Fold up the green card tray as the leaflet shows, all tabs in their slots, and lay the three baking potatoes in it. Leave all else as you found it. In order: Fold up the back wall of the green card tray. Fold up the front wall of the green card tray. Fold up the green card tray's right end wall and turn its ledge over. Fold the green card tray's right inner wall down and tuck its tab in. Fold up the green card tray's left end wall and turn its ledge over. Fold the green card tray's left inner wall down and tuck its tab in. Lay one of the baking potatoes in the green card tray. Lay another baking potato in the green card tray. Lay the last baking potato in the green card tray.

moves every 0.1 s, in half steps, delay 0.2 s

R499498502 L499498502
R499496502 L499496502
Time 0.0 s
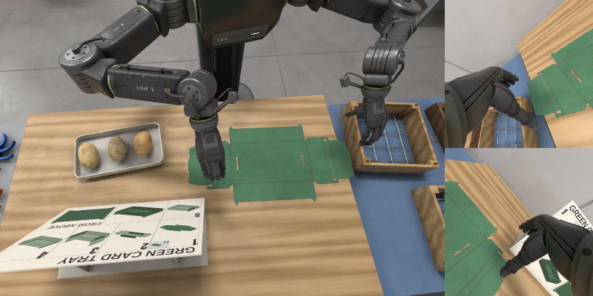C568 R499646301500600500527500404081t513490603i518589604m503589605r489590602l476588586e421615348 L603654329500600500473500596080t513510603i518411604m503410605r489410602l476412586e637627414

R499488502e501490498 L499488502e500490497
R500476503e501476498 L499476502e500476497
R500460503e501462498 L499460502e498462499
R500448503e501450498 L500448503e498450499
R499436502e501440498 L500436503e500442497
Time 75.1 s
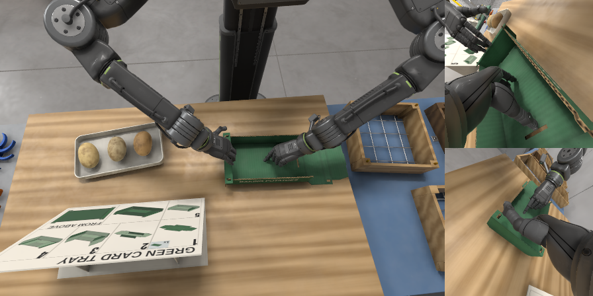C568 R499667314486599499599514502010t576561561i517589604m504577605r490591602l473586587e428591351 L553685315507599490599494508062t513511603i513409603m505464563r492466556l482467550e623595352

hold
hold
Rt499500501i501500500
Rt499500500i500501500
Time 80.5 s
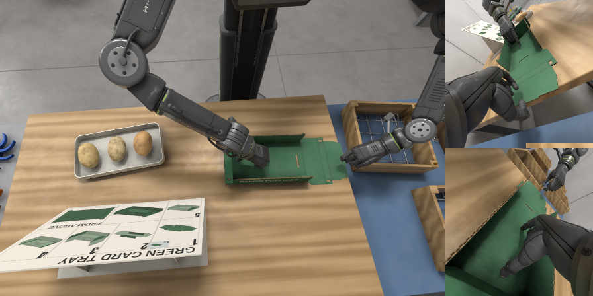C568 R530683313491599495600509501061t513489603i513589604m505537563r492534556l482532550e451603339 L608682315487599496594514530015t514480590i514441592m505464562r492466556l482467550e650600381

hold
hold
Ri502498501
hold
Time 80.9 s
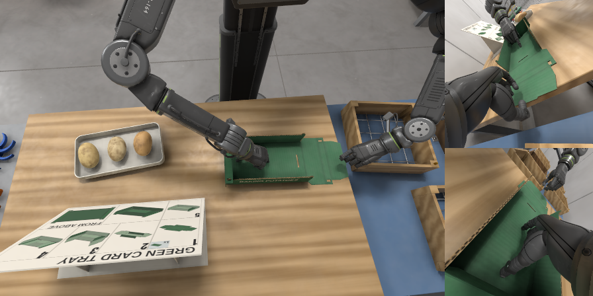C568 R530684313494600494600506501061t513489603i511591603m505537563r492534556l482532550e450604340 L608681315487599495594514530015t514480590i514441592m505464562r492466556l482467550e649600381

R500520500i502497501
hold
hold
hold
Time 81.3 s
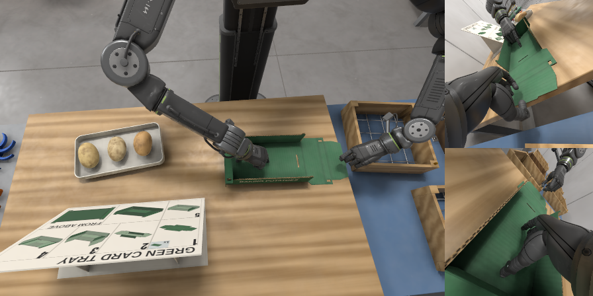C568 R530685313496600494600504502061t513490603i512590603m505537563r492534556l482532550e450605340 L608682315487599496594514530015t514480590i514441592m505464562r492466556l482467550e649600381

Ri503497502 L504502498
Ri503496502 L505502496
hold
hold
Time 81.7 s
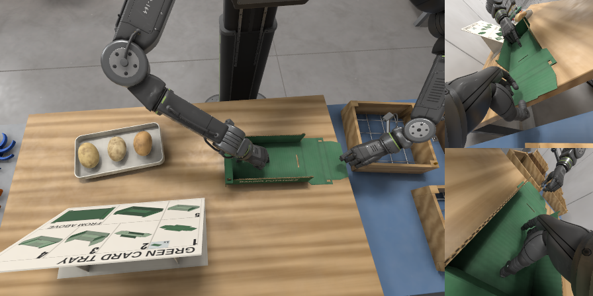C568 R530685313496600494600504501061t513490603i512590603m505537563r492534556l482532550e450605340 L608682315487599496594514530015t514480590i514441592m505464562r492466556l482467550e649601380

hold
L500518500
L498534499
Ri503496501 L496540499
Ri503495501 L493534500
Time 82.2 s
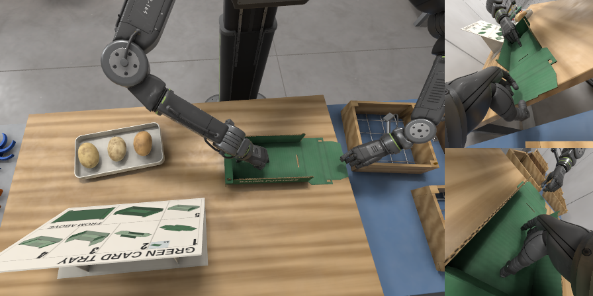C568 R530685313496600494600504501061t513490603i513590604m505537563r492534556l482532550e450605340 L609683314487599496594514530015t514480590i514441592m505464562r492466556l482467550e648602380

L491520498
Ri502494502 L488510499
Ri502492503 L486504499
Ri502490503 L484502501e497496490
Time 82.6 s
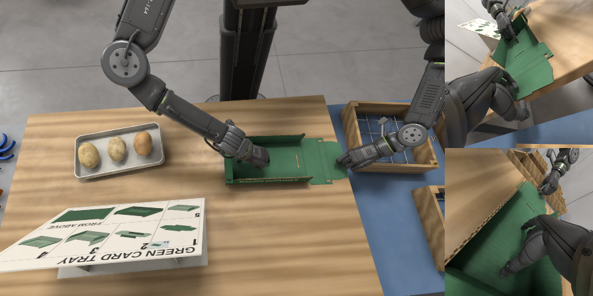C568 R530684313496600494600504501061t513490603i513590603m505537563r492534556l482532550e450605340 L607688314487599496594514530015t514480590i514441592m505464562r492466556l482467550e646605379

Ri502489503 L488502499
Ri503488503
Ri503487503
hold
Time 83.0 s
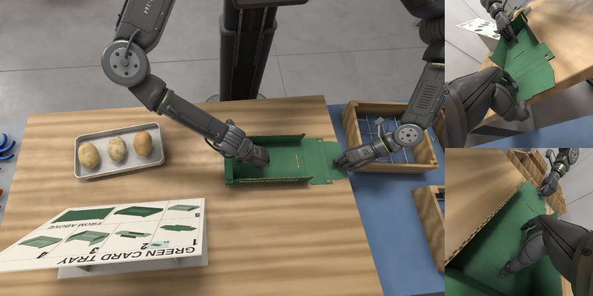C568 R531684313496600494600504501060t513490603i513588604m505537563r492534556l482532550e450605340 L606688314487599495594514530015t514481590i514441591m505464562r492466556l482467550e646604378

hold
Ri502488503 L497494500499500504500t500499500
L496488499498500509500
L496482499496500515500
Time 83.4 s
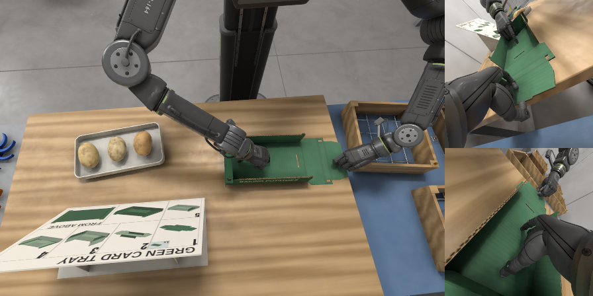C568 R531684313496600494600504501060t513490603i513587604m505537563r492534556l482532550e450605340 L605688314486599495594514530016t514481591i514441591m505464562r492466556l482467550e646604378

L496478499494500518500
L494474501494500521500t500498499
L493470500493500522500e505518524
L490466500494500521500t501497499e505518526
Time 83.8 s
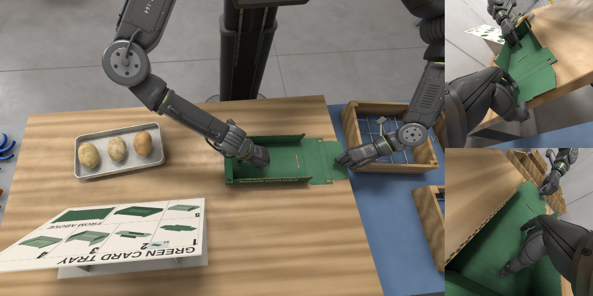C568 R531684313496600494600504501060t513490603i513587604m505537563r492534556l482532550e450605340 L605684314476597493592525530017t513482591i514441591m505464562r492466556l482467550e647605380

L486462499494500518500e506514525
L483460500496500515500t501496498e507506520
Ri503489503 L481462498496500512500
L488482499498500506500
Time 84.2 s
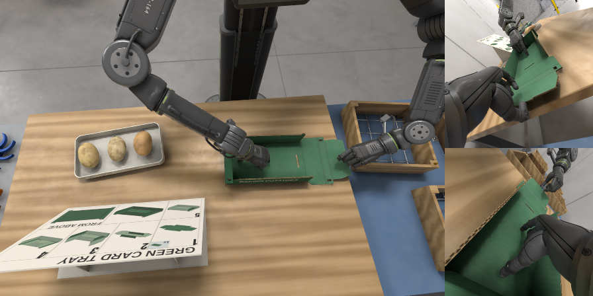C568 R531684313496600494600504501059t513490603i513587604m505537563r492534556l482532550e450605340 L604679314468594490590533529017t513482591i514441591m505464562r492466556l482467550e648607384

L498502499501500498500
L508526499504500491500t502496499
L516542499505500486500
L522550501505500484500
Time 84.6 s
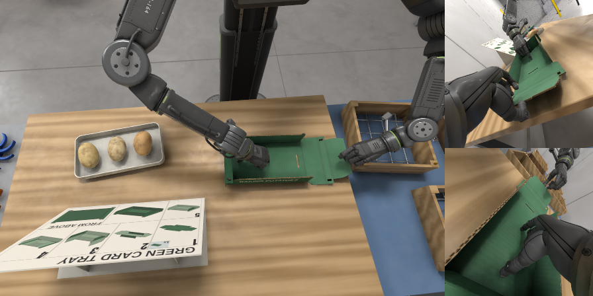C568 R531684313496600494600504501060t513489603i513587604m505537563r492534556l482532550e450605340 L603678314468594490590534529015t514481590i514441591m505464562r492466556l482467550e648607385

L523548502505500484500t501497500
L519534502
L512518501503500492500t500500501
Lt499502501
